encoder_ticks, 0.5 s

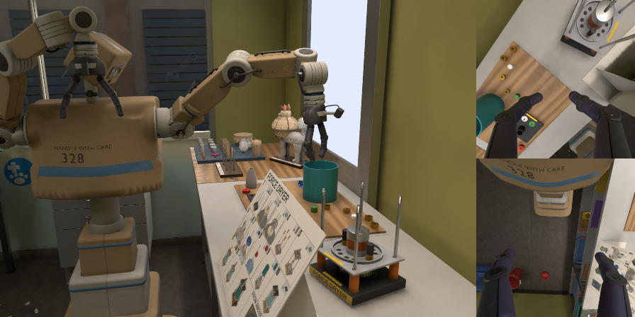R joints 153 -18 -125 47 52 108 -164, 281 45 425, 0 0 -100, 0 100 0, 126, tips 0 -74 146, 0 74 147. L joints -32 146 -69 52 70 64 -48, 321 671 278, 7 6 -100, 68 -73 0, 42, tips 0 30 146, 0 -29 146. Torso joints 434. Base. Camera 1417 255 576, -95 16 -26, 17 99 -2
3790,1844,623,2585,2639,3280,182,126,0,-74,146,0,74,147,1683,3713,1266,2638,2841,2782,1497,42,0,30,146,0,-29,146,434,0,0,2048

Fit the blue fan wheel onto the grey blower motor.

3790,1844,622,2585,2640,3280,181,126,0,-74,146,0,74,147,1822,3663,1195,2705,2692,2899,1693,42,0,30,146,0,-29,146,433,0,0,2048
